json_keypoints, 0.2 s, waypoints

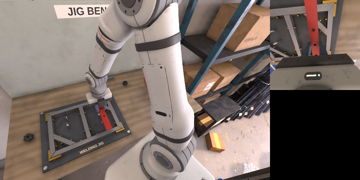R 431 52 83, 0 -1 -100, -22 -98 1, 28. Base. Camera 57 222 671, 46 -51 -73, -65 -76 12
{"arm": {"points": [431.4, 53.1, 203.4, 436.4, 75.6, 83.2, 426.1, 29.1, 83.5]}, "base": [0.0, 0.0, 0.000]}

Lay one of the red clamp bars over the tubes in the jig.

{"arm": {"points": [433.3, 67.6, 201.0, 435.4, 77.4, 81.0, 431.0, 57.5, 81.0]}, "base": [-0.1, 0.0, 0.000]}
